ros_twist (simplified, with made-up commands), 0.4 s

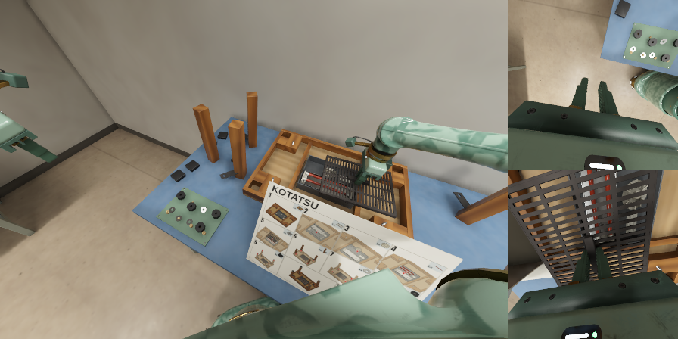R 407 -474 151, 0 0 -100, 79 -61 0, 13. L 557 384 357, 21 5 -98, -67 -72 -18, 21. Base. Head -15 50. Camera 155 -18 638, 62 -17 -77, -26 -97 0

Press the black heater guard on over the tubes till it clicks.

right_twist: {linear: {x: 0.000, y: 0.000, z: 0.000}, angular: {x: 0.00, y: 0.00, z: 0.00}}
right_gripper: {position: 0.000}
left_twist: {linear: {x: 0.000, y: 0.000, z: 0.000}, angular: {x: 0.00, y: 0.00, z: 0.00}}
left_gripper: {position: 0.021}
cmd_vel: {linear: {x: 0.023, y: 0.036}, angular: {z: 0.072}}
head: {pan: 0.00, tilt: 0.00}
